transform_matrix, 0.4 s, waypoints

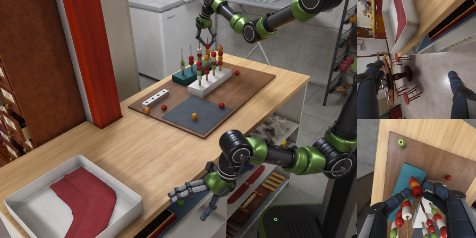R 457 -769 167, -15 11 -98, -93 31 18, 24, tips 0 -20 144, 12 22 146, -12 21 146. L 593 351 103, 78 20 -60, -58 -15 -80, 126, tips 0 75 145, 12 -74 147, -12 -74 147. Base. Camera 581 1011 861, 3 -83 -56, -100 0 -6
right matrix: -0.328 -0.932 -0.154 0.457 -0.943 0.314 0.108 -0.769 -0.052 0.181 -0.982 0.167; gripper: 0.024; thumb: 0.000 -0.020 0.144; index: 0.012 0.022 0.146; middle: -0.012 0.021 0.146
left matrix: 0.247 -0.579 0.777 0.593 -0.969 -0.149 0.198 0.351 0.001 -0.802 -0.597 0.103; gripper: 0.126; thumb: 0.000 0.075 0.145; index: 0.012 -0.074 0.147; middle: -0.012 -0.074 0.147
base: 0.000 0.000 0.000

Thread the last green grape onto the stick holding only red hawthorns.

right matrix: -0.163 -0.978 -0.127 0.443 -0.962 0.187 -0.199 -0.846 0.219 0.090 -0.972 0.125; gripper: 0.040; thumb: 0.000 -0.029 0.145; index: 0.012 0.029 0.147; middle: -0.012 0.028 0.147
left matrix: 0.247 -0.578 0.778 0.593 -0.969 -0.150 0.197 0.352 0.003 -0.802 -0.597 0.102
